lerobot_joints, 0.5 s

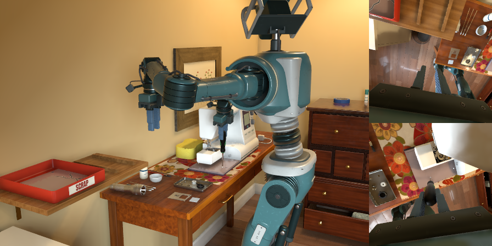R joints 92 41 -114 134 -111 87 -78, 315 -180 952, 12 -24 -96, -10 -97 23, 25. L joints 91 77 -79 123 96 -99 46, 358 328 1095, 1 -1 -100, 1 -100 1, 24. Torso joints 470. Base. Camera -365 1397 1382, 48 -85 -21, -87 -49 -2
{"right_j1.pos": 91.9, "right_j2.pos": 40.5, "right_j3.pos": -113.9, "right_j4.pos": 133.9, "right_j5.pos": -110.8, "right_j6.pos": 87.3, "right_j7.pos": -78.4, "right_grip.pos": 23, "left_j1.pos": 90.7, "left_j2.pos": 77.2, "left_j3.pos": -79.1, "left_j4.pos": 122.6, "left_j5.pos": 96.4, "left_j6.pos": -99.3, "left_j7.pos": 46.3, "left_grip.pos": 22, "t1.pos": 470.3, "forward.pos": 0.0, "left.pos": 0.0, "turn_left.pos": 0.0}

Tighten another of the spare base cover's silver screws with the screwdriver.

{"right_j1.pos": 85.2, "right_j2.pos": 43.0, "right_j3.pos": -107.1, "right_j4.pos": 134.1, "right_j5.pos": -112.8, "right_j6.pos": 92.3, "right_j7.pos": -17.0, "right_grip.pos": 0, "left_j1.pos": 90.9, "left_j2.pos": 77.1, "left_j3.pos": -79.0, "left_j4.pos": 122.5, "left_j5.pos": 96.6, "left_j6.pos": -99.5, "left_j7.pos": 46.3, "left_grip.pos": 23, "t1.pos": 469.2, "forward.pos": -0.2, "left.pos": -0.1, "turn_left.pos": 0.0}
